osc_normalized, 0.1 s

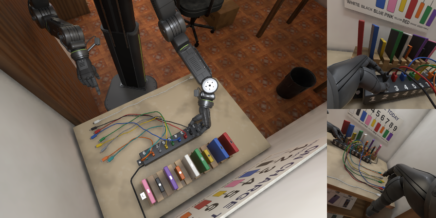R 407 81 142, 18 24 -96, 88 39 26, 60, tips 13 -11 103, 13 88 104, 5 36 63, -9 33 56, -18 33 50. L 517 494 54, 56 -59 -58, -73 -68 -1, 12, tips 13 -23 104, 13 -58 106, 5 -37 57, -8 -34 50, -19 -34 45. Base. Camera 763 405 759, -42 -6 -90, -16 99 1

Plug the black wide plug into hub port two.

[0.000, 0.000, 0.000, 0.000, 0.000, 0.000, -0.50, 0.000, 0.000, 0.000, 0.000, 0.000, 0.000, 0.000, 0.000, 0.000, 0.000, 0.000, 0.000, 0.000, 0.000, 0.000, 0.000, 0.000, 0.000, 0.000, 0.000, 0.000, 0.71, 0.000, 0.000, 0.000, 0.000, 0.000, 0.000, 0.000, 0.000, 0.012, 0.000, 0.000, 0.000, -0.006, -0.003, 0.002, 0.000, 0.000, 0.000]
